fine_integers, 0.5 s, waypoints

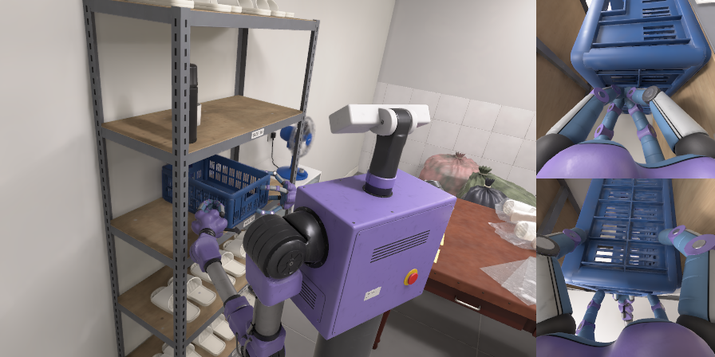R 779 -175 1002, 41 91 9, -59 34 -74, 162, tips 0 -96 177, 88 -5 178, -2 86 178, -79 0 179. L 707 92 1026, 86 -50 10, -27 -62 -74, 0, tips 0 7 178, 8 -3 179, -1 -12 182, -9 -2 180. Camera -463 641 1764, 75 -51 -42, -52 -85 10
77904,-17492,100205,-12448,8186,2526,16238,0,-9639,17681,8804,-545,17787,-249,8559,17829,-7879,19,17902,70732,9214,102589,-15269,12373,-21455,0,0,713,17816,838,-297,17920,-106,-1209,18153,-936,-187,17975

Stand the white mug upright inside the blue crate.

76674,-20403,101217,-12848,8175,2653,16435,0,-9333,17798,9052,-245,17891,-147,8959,17842,-8975,18,17906,68515,10205,102566,-15245,12410,-21502,0,0,843,17600,537,2,17435,-7,-434,17426,-441,10,17487
